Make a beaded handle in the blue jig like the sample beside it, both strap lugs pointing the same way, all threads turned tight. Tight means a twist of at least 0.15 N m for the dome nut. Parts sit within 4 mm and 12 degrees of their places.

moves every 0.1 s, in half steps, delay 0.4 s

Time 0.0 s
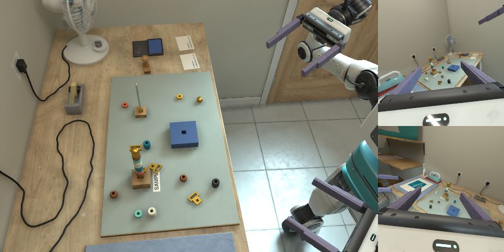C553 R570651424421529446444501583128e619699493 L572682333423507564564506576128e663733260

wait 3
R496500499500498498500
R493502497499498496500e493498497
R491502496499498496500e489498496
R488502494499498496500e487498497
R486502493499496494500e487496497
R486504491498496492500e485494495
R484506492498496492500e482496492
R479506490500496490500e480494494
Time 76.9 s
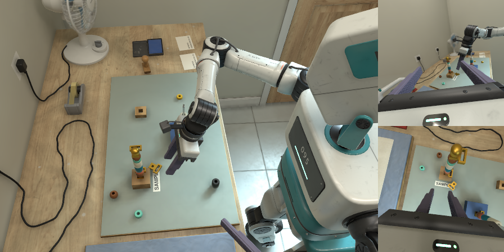C553 R485723374464593494485500599046e522673451 L510681308435507576576506564128e608728244

R440544436499494502500
R449556448499492502500
R466556469499492502500
R483544488497494503500
R494530499498496500500
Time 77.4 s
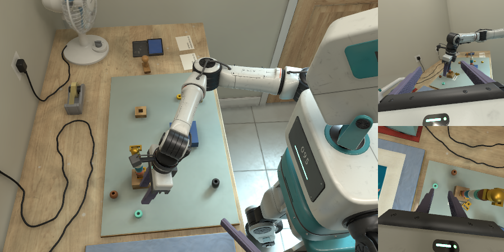C553 R467730353464593494481499598046e516675428 L510681308435507576576506564128e608728244

R496518501
hold
hold
R500500502
hold
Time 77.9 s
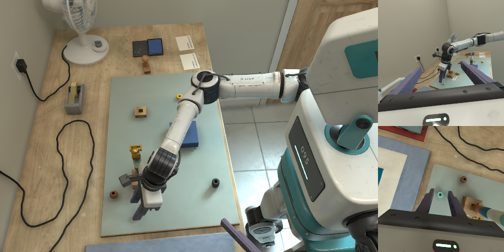C553 R463741349464593491477500597046e516681424 L510681308435507576576506564128e608728244

hold
hold
R500514500
R500530502
R500534502
R500528500
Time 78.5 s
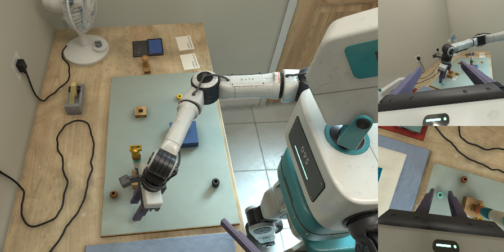C553 R463741349464593491477500597046e516681424 L510681308435507576576506564128e608728244

R500518500
R500510500
R500506500
hold
hold
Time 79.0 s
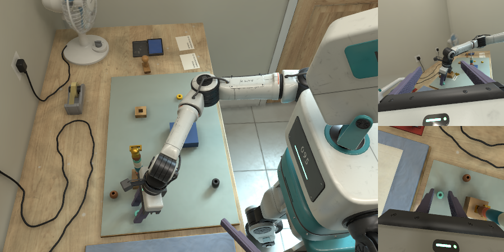C553 R463748349464593491477500597046e517684424 L510681308435507576576506564128e608728244

R502500500500498500500
hold
R500500500
R500500500500500500460
R500500500500500500460
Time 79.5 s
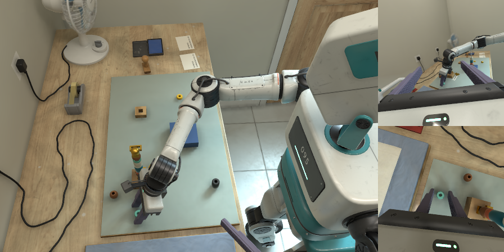C553 R463749349464593491476500597046e517685424 L510681308435507576576506564128e608728244

R500500500500500500460
hold
R500500500500500500460
R500500500500500500475
R502496501
R512474506500504500500
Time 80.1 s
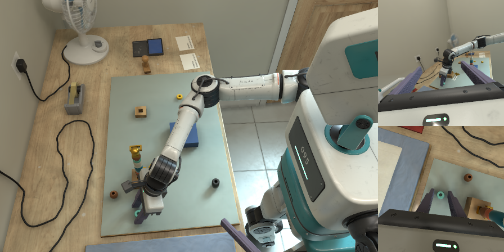C553 R463749349464593491476500597025e517685424 L510681308435507576576506564128e608728244

R521450511498506500500
R537438528500504500500
R550436546
R551436560500504500500
R549440569
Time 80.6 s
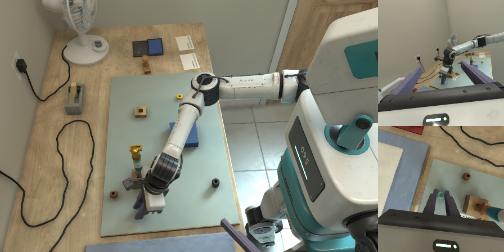C553 R465744350463593491478501598025e517682427 L510681308435507576576506564128e608728244

R544442574501504498500
R539444577501506498500
R533444581501508498500e528466567
R529444581501508498500
R528446584501508498500
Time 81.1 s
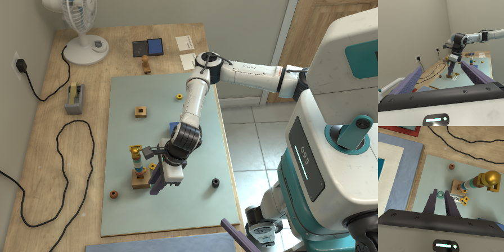C553 R478727367462592492481501598025e520675445 L510681308435507576576506564128e608728244

R526446586502508500500
R525450589502508500500
R525450589501508498500
R523454589500508498500
R523458591500510500500
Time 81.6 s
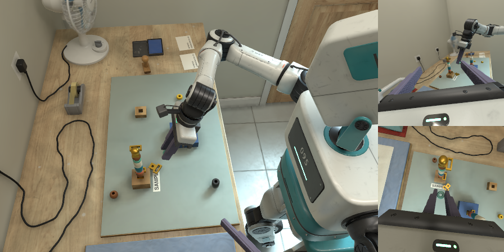C553 R487711389462592495488500599025e530668463 L510681308435507576576506564128e607728243

R523468591502510500500
R522478585502508500500
R520492567e554498539
R515502546
R510508524500502498500
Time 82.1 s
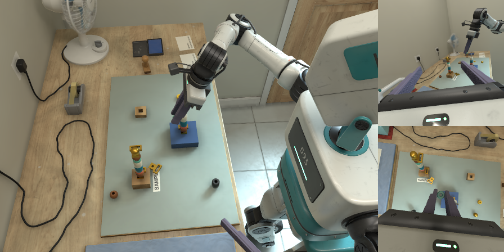C553 R494699414462592498497501600025e545666480 L510681308435507576576506564128e607728243

R505508513
hold
hold
hold
R500514500
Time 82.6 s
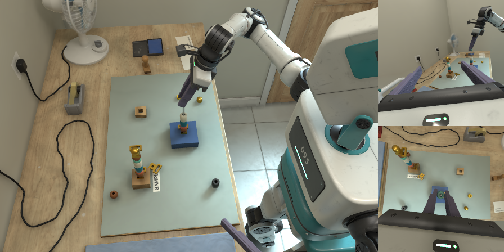C553 R497699426463593499499501600025e555667487 L510682308435507576576506564128e608728244

R502530500
R502538500
R500542500
R500546500
R500546500
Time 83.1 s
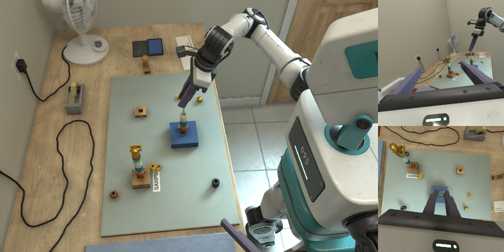C553 R498704426463593499499500600025e556668488 L510681308435507576576506564128e608728244

R500534500
R500520500500500500521
hold
hold
hold
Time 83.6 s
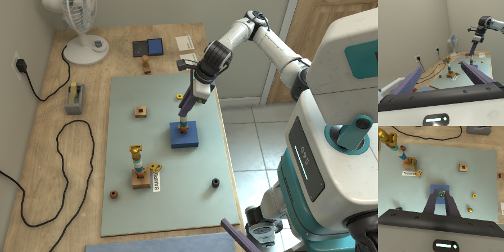C553 R498714426463593499499500600025e559672489 L510681308435507576576506564128e608728244

hold
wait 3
R475490498502496500500
R447480494501492498500
R425476485501488496500
R410478474501484496500
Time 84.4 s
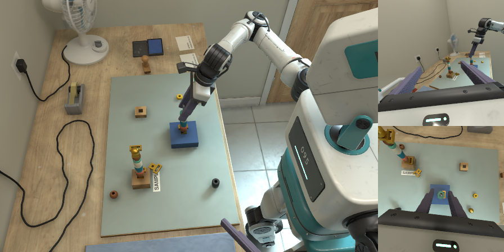C553 R498715426463593499499500600046e559672489 L510681308435507576576506564128e608728244

R403482463501484496500
R403486455501484496500e430484438
R409490445501482496500
R414492438501484498500
R418500429501484498500
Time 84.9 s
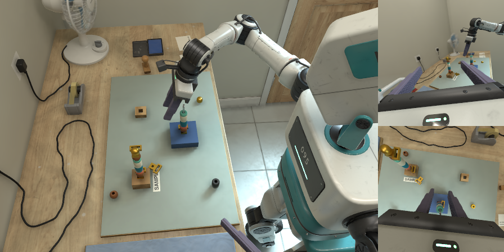C553 R479710422467594496489500599046e543671479 L510681308435507576576506564128e608728244

R424506421501484498500
R435512415501486498500
R444518410501486498500
R454528408501486498500
R464538406501488498500
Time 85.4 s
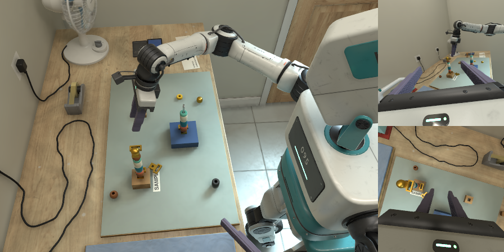C553 R456708405473596493473500596046e525667455 L510681308435507576576506564128e608728244

R474552407502488500500
R484564413502488500500
R492578430501488498500
R498584447501490498500
R499572469500494500500
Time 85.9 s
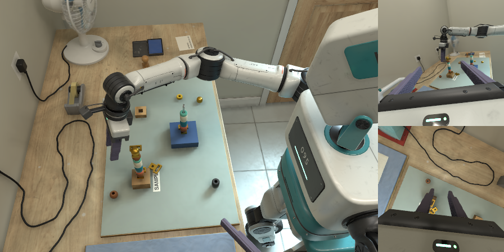C553 R443716380479597491461500592046e516667426 L510681308435507576576506564128e608728244

R499552486500496502500
R499532496
R501518498500498500500
R500508498
hold
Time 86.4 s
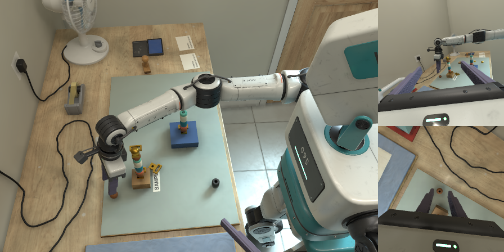C553 R441736365482598491453500588046e516676413 L510681308435507576576506564128e608728244

hold
hold
R500518500
R500536500
R500542500
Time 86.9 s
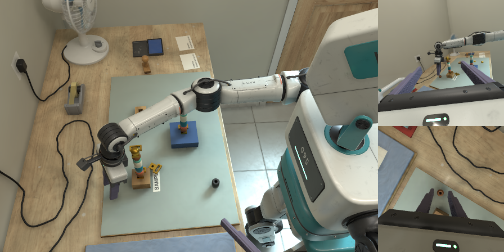C553 R441739365481598491452499588046e516677413 L510681308435507576576506564128e608728244

R500538500
R500528500
R500516500
R500506500498500500500
hold
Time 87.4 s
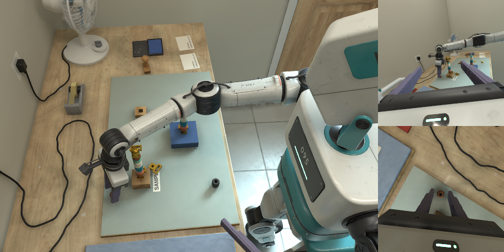C553 R441748365482598491452499588046e516681413 L510681308435507576576506564128e608728244

hold
hold
R500500500500500500460
R500500500500500500460
R500500500500500500460
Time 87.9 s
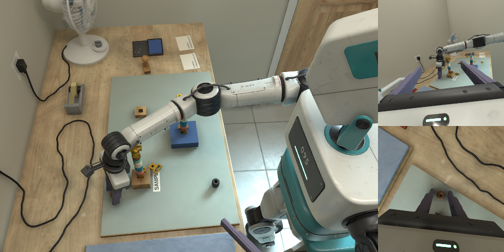C553 R441750364481598490452500588046e516682413 L510681308435507576576506564128e608728244

hold
R500500500500500500467
hold
R498494500
R493472506500502500500
R488446511500504500500
R484426526502506500500
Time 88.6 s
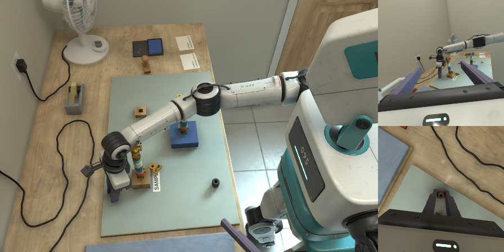C553 R441750365481598490452500588026e516682413 L510681308435507576576506564128e608728244

R485418541501508498500
R496416552500508498500
R508420562500508500500
R524426566500508500500
R536432566500508500500
